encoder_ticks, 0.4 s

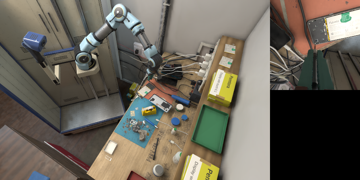R joints -3 48 -51 101 -131 -66 13, 614 -368 72, -3 21 -98, -99 -13 0, 7. Torso joints 589. Camera 317 -1052 970, 14 56 -82, 96 -28 -3
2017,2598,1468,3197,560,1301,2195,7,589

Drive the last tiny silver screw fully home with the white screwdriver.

1990,2587,1429,3262,649,1341,2474,0,588
